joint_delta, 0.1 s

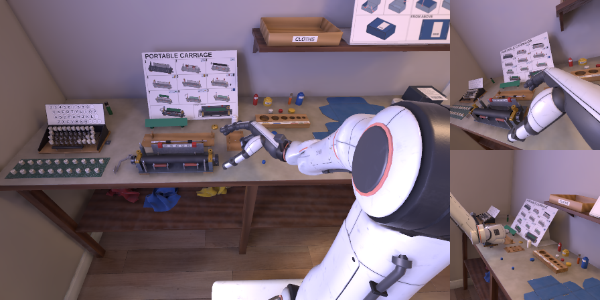R joints 15 5 135 80 68 -93, 558 136 107, 6 86 -51, 99 1 14, 130, tips 22 -8 177, 33 142 179, 9 145 178, -14 57 94, -30 55 84. Torso joints 409. Base. Camera 23 154 628, 71 -2 -71, -2 -100 0

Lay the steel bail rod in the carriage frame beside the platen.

R454463485508406570480t500511500i501490500m500488500r500500499l501500500 B500500500
